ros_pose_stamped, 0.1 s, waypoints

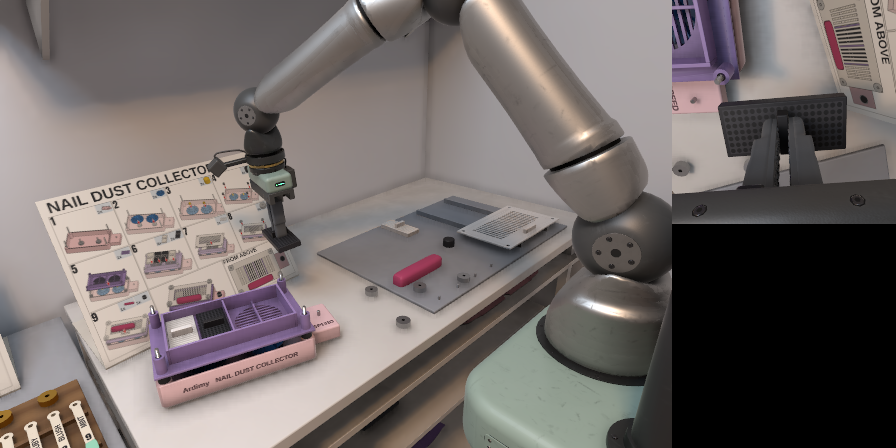R 555 177 162, -1 -8 -100, 97 -24 1, 7. Base. Camera -107 587 492, 71 -59 -39, -66 -75 -5
pose: {position: {x: 0.5551, y: 0.1768, z: 0.1624}, orientation: {x: 0.786, y: 0.617, z: -0.028, w: 0.027}}
gripper: {position: 0.0067}
base: {forward: 0.0000, left: 0.0000, turn_left: 0.000}

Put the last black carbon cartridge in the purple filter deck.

pose: {position: {x: 0.5223, y: 0.2296, z: 0.1625}, orientation: {x: 0.781, y: 0.622, z: -0.039, w: 0.034}}
gripper: {position: 0.0000}
base: {forward: 0.0000, left: 0.0006, turn_left: 0.000}
